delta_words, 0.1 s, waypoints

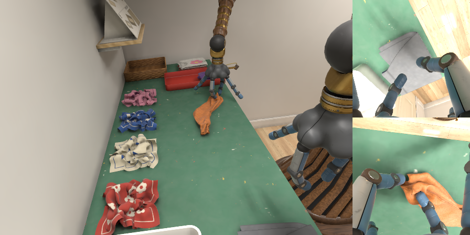R 170 610 1198, -3 100 -4, -56 -5 -82, 38, tips 0 -30 178, 139 0 164, 0 28 177, -140 0 163. L 261 405 357, 0 100 0, 95 0 31, 35, tips 0 27 179, 146 0 157, 0 -27 179, -146 0 158. Base. Camera 644, -5 52 85, 99 10 0

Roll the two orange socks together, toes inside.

R down 10 tipaway 0 open 6t500498501i508500493m500504502r494500495 L right 0 cw 1 open 1t500500500i500500500m500500500r500500500 B500500500
